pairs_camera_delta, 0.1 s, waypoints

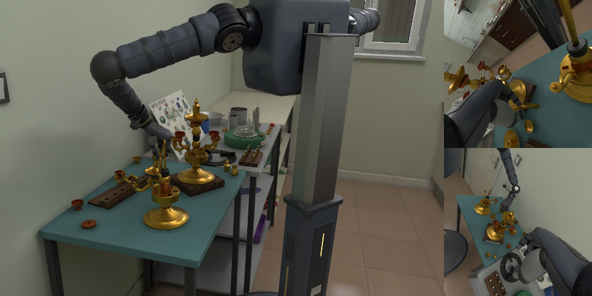R 177 -346 1513, -3 94 33, -96 7 -28, 25, tips 15 19 124, 15 74 125, 6 44 74, -10 40 66, -21 40 59. L -229 29 1376, -11 86 50, -98 -2 -17, 0, tips 15 -37 124, 16 -59 125, 6 -45 63, -10 -43 56, -22 -41 51. Base. Camera 656, 3 -94 -33

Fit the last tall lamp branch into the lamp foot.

R: position x=+0 y=+0 z=+0 grip=-1 thumb thumb_x=+0 thumb_y=+0 thumb_z=+0 index index_x=+0 index_y=+0 index_z=+0 middle middle_x=+0 middle_y=+0 middle_z=-1 ring ring_x=+0 ring_y=+0 ring_z=+0 little little_x=+0 little_y=+0 little_z=+0 | L: position x=+26 y=+1 z=-35 rotation rx=-0.3 ry=+16.4 rz=+5.8 thumb thumb_x=+1 thumb_y=-14 thumb_z=-5 index index_x=+2 index_y=+12 index_z=-4 middle middle_x=+0 middle_y=+0 middle_z=+0 ring ring_x=+0 ring_y=+0 ring_z=+0 little little_x=+0 little_y=+0 little_z=+0 | base forward=+0 left=+0 turn_left=-0.1
